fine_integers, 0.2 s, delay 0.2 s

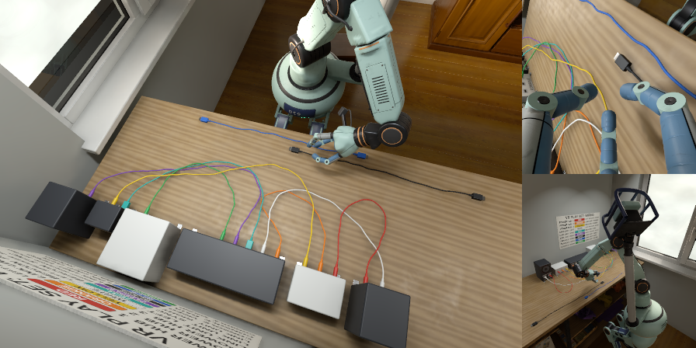R 332 116 863, 7 -75 -66, -3 66 -75, 30, tips 0 -23 147, 20 11 147, -20 12 146. Base. Camera 796 126 1649, -38 -18 -91, -31 95 -6
33191,11597,86293,-794,28142,-12767,3007,0,-2313,14663,1965,1126,14696,-2027,1157,14632,0,0,0

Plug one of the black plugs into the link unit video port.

31539,10502,82876,508,28839,-12847,2970,0,-2316,14660,1971,1121,14692,-2032,1156,14628,7,2,0
